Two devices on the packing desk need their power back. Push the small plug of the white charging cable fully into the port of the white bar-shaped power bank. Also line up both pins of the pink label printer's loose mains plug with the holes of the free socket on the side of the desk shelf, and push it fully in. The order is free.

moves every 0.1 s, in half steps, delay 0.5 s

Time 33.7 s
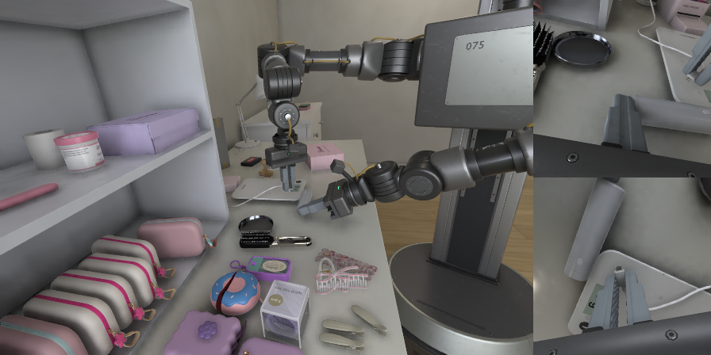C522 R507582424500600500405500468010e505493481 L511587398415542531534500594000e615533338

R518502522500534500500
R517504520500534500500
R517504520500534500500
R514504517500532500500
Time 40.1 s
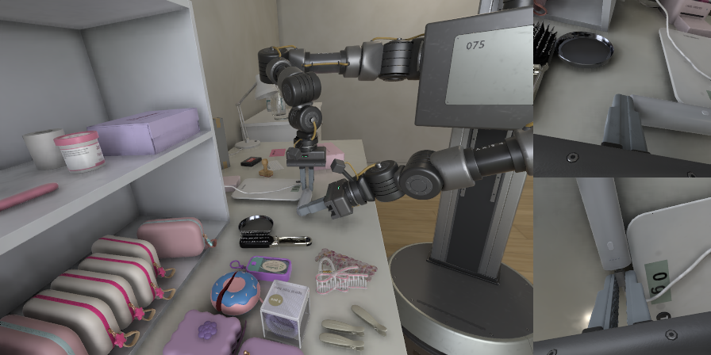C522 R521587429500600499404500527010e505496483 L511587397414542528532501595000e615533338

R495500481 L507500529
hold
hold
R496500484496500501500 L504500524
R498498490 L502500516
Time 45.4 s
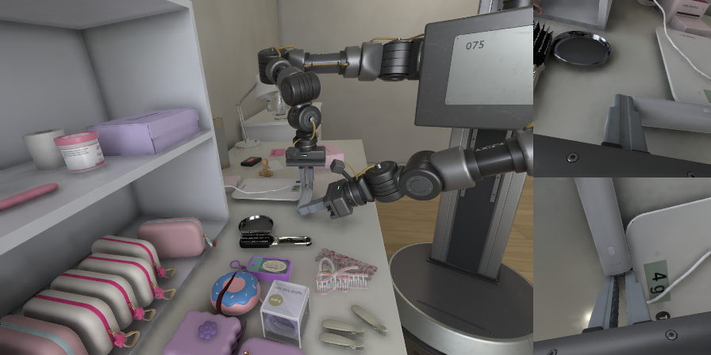C522 R521587429500600500404500528010e505496484 L511587398415542531534500594000e615533338

R506502492508500498500e497484464 L509500504
R510500489e499480469 L514500507
R512498489 L516500508
R507498488 L514500513
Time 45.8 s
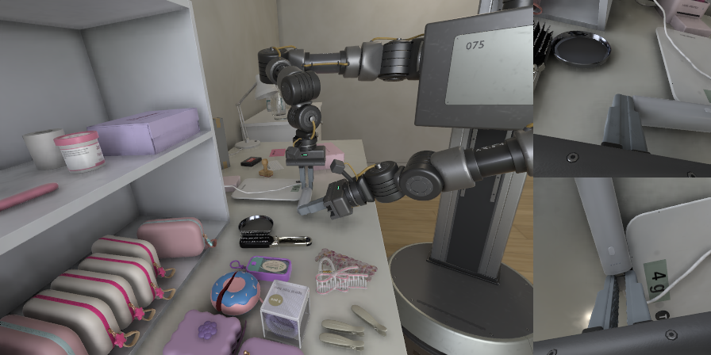C522 R521587429501600501404500528010e505496481 L511587398415542531534500594000e615533338

R503498487 L511500518
R500498490 L506500515
R499498494 L502500510
R500498498498500500500 L501500504
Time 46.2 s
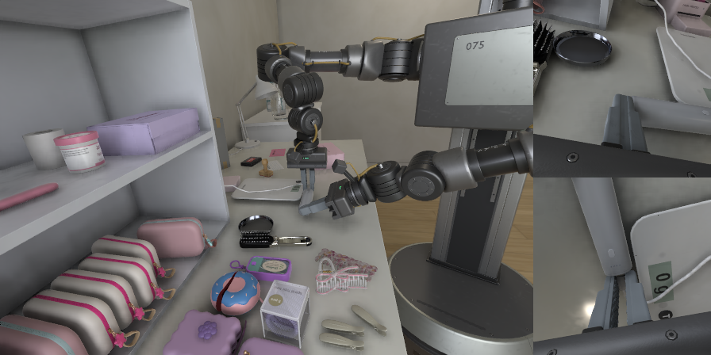C522 R522587429502600507404500528010e504493475 L513587397414542530533500594000e616533336

R500498502 L500500500
L500500498
hold
hold
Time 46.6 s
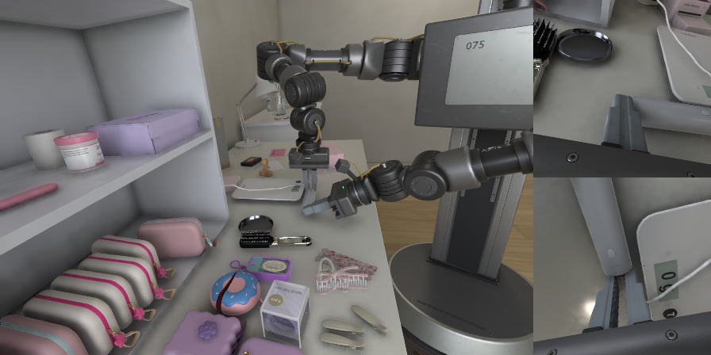C522 R523587428502600508404500528010e504493475 L514587397414542529532501595000e616533336

R502500500500500500510
R502500500500500500508
hold
hold
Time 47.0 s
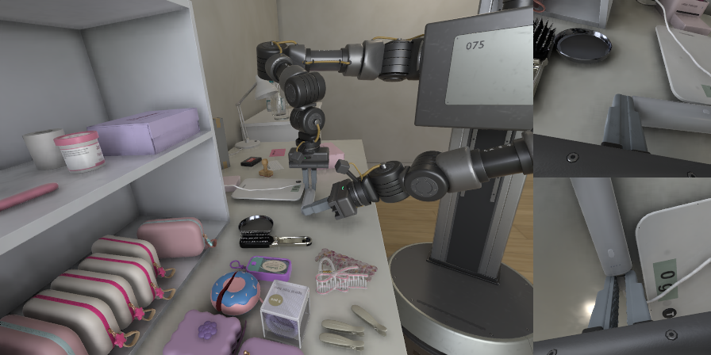C522 R523587429502600507404500528010e504493475 L514587397415542531534500594000e616533336

R500500502
R502500508496500501500
R506502515492500502500
R507504521490500502500
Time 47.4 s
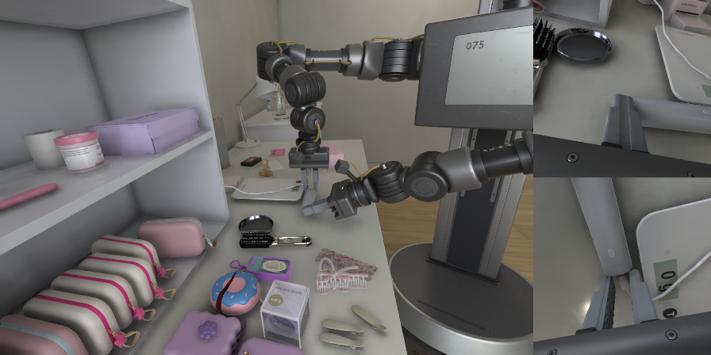C522 R523587429502600507404500528018e504493475 L514587397415542531534500594000e616533336

R508506523492498502500
R504504516
R502500508498500500500
R500498502
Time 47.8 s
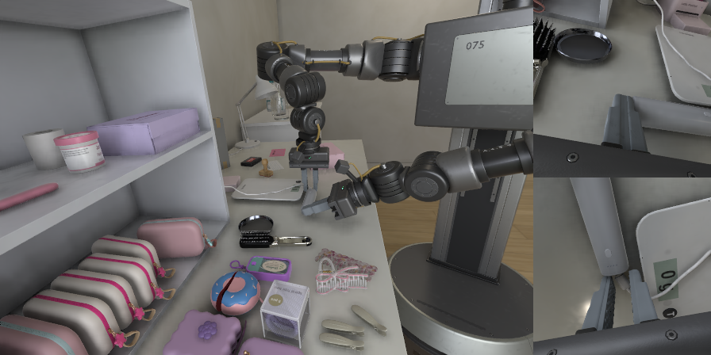C522 R524587429502600505404500528018e505494479 L514587397415542531534500594000e616533336

hold
hold
hold
hold
